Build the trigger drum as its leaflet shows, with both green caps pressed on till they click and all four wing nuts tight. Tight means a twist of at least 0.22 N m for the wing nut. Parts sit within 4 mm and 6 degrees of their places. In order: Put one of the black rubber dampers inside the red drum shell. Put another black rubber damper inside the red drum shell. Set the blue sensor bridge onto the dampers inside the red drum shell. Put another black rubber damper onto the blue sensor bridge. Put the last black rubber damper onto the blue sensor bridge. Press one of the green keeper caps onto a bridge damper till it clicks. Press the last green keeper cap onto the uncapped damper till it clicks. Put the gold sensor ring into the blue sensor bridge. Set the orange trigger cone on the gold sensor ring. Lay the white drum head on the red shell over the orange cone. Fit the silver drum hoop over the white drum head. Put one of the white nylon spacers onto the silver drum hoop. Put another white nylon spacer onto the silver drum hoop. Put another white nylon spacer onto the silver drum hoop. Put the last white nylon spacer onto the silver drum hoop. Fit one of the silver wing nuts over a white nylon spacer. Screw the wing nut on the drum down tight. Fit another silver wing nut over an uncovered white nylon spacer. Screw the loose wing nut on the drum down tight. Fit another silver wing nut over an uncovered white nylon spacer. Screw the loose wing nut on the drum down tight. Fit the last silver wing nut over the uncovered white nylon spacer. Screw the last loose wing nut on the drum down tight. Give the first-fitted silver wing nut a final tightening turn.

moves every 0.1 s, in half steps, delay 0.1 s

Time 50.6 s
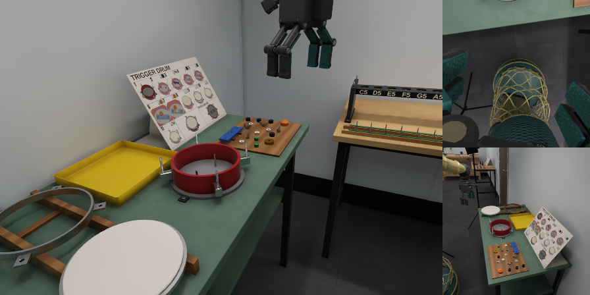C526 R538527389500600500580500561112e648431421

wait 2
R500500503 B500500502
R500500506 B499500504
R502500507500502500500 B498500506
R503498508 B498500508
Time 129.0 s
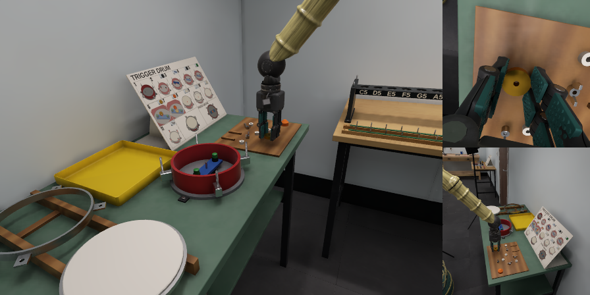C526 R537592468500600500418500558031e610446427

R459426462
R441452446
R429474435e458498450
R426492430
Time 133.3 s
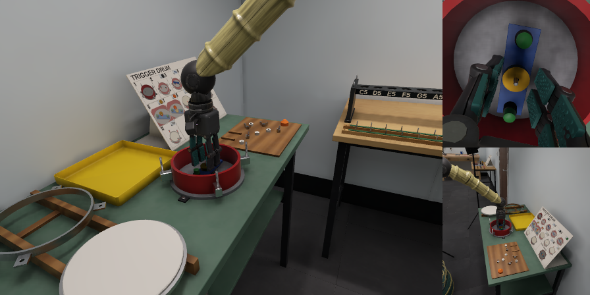C526 R484590420500600500418500558043e577458395

R534430543e546458514
R554454566e549464529
R564478579e548472542
R568492586
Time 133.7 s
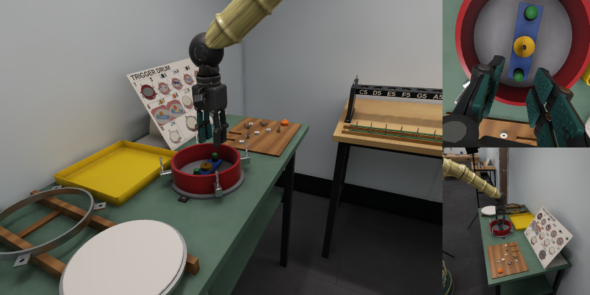C526 R491576428500600500418500558040e586449398

R568498583
R571500583
R568498583
R570500585
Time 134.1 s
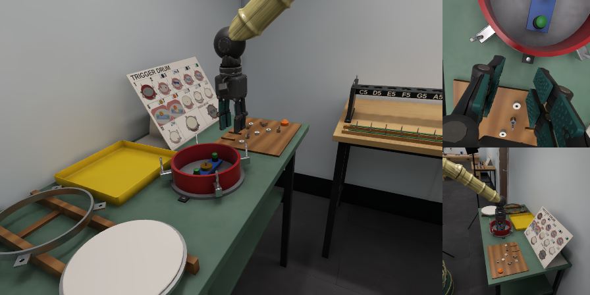C526 R506575446500600500418500558040e597445410

R568500583
R568500583e543494542
R568498583e542494540
R568500583e544498544
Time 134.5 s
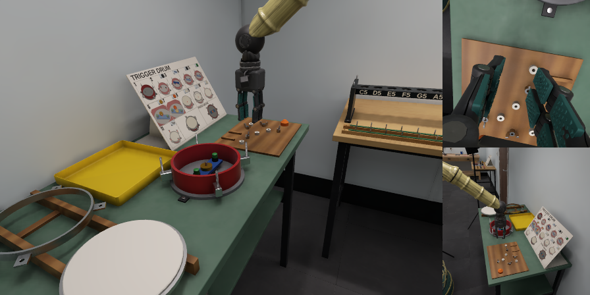C526 R522575465500600500418500558040e607443421

R568500583e546500545
R570498585e547502544
R568498583e547504544
R568500583e547506544
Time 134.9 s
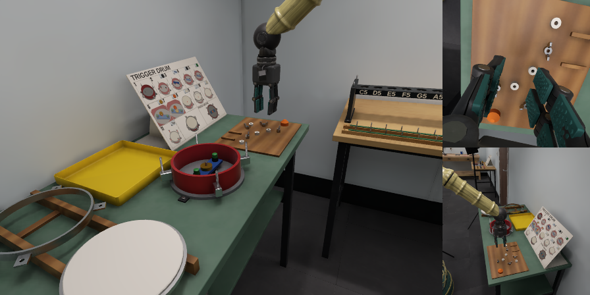C526 R537575483500600500418500558040e618443431

R568504583e544508544
R565510581e541514544
R556530570e528522543
R546550556e513528540
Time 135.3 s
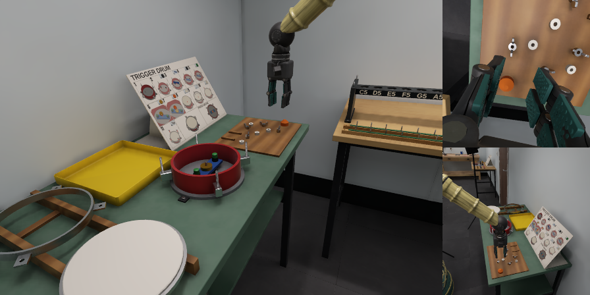C526 R552576501500600499418500558040e628446441

R526558534
R511552512
R502534501
R500516497
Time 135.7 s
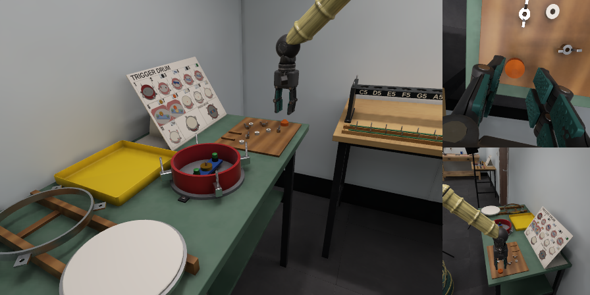C526 R559588510500600499418501558040e629452449

hold
hold
hold
hold
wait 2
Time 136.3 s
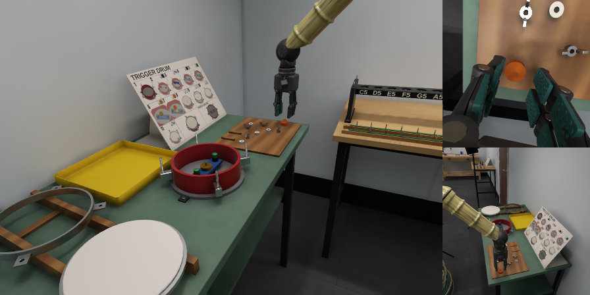C526 R559590510500600500418500558040e628453449

R498498499
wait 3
R501512498
R503526497
R503538497
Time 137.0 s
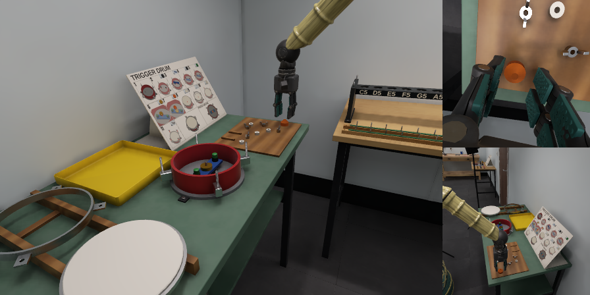C526 R559591509500600500418500558040e628453449

R501538498
R500530500
R500520500
hold
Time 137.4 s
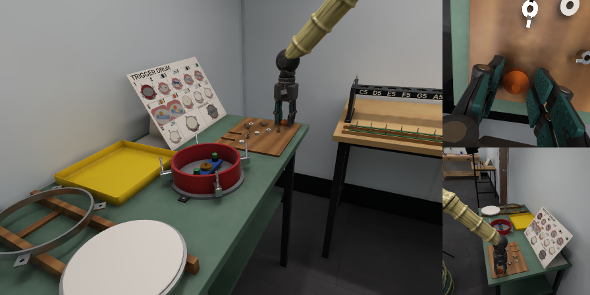C526 R559599509501600500418501558040e625457452

hold
R500498497502500501460
hold
hold
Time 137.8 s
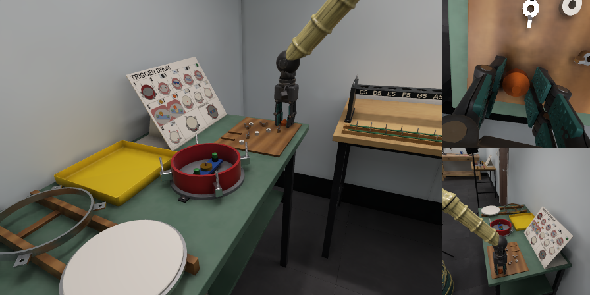C526 R559600509500600500418500558029e625457452

hold
hold
hold
R500478500
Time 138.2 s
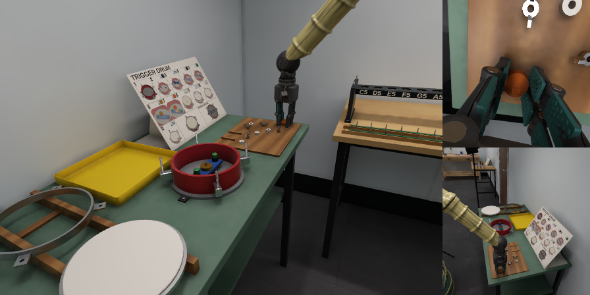C526 R559600509500600500418500558026e625457452

R500454500
R500424497
R495406490
R478410470
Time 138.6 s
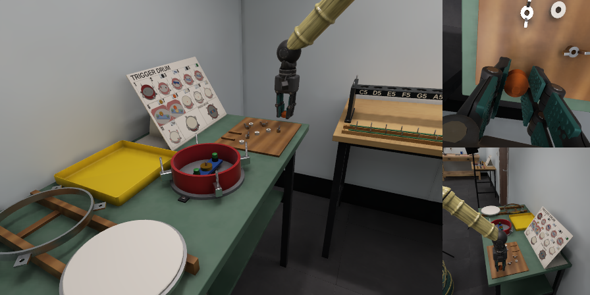C526 R559588509499600501418499558026e628453449

R457428446498500499500
R440458426e467474447
R432482417e453482448
R432496414
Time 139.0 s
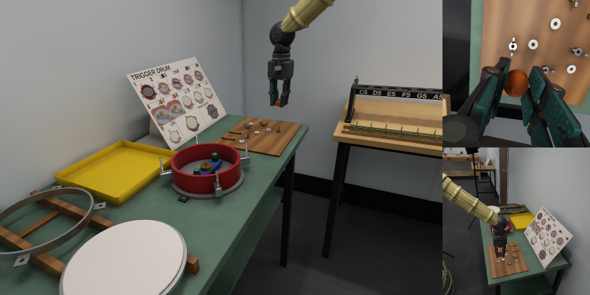C526 R549575497500600500418500558026e627445439

R430498413
R430500415
R429500414
R429500414
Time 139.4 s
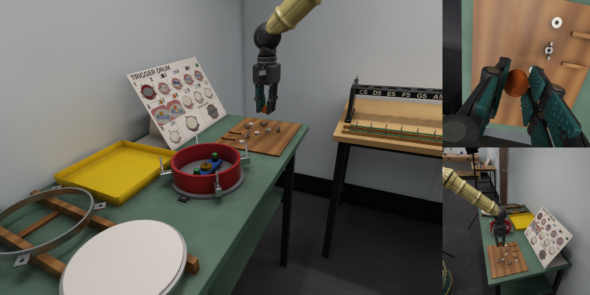C526 R533575478500600500418500558026e616443429

R430498415
R432498414e453502448
R430500413
R430500413
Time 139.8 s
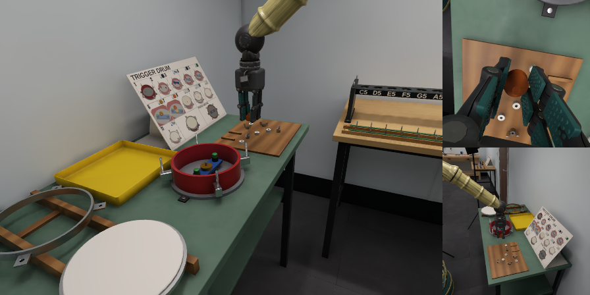C526 R518575460500600500418500558026e606443418

R430500415
R430500415
R430500415
R430500415
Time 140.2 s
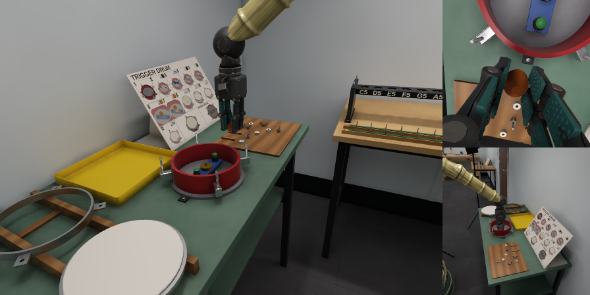C526 R502575441500600500418500558026e595446408

R430504415e452520445
R435518419
R443532429
R464544456
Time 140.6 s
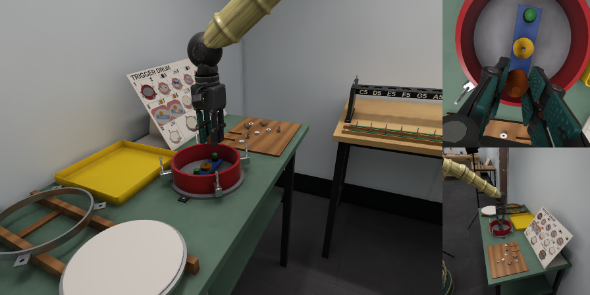C526 R487577423500600500418500558026e585450396

R485548481
R495536496
R498518499
R501506498
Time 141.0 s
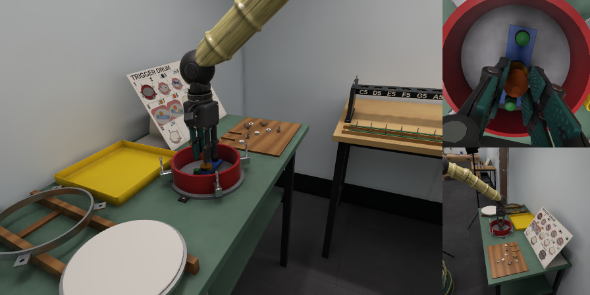C526 R484586419500600500418500558026e578456394

hold
hold
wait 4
R502500501
hold
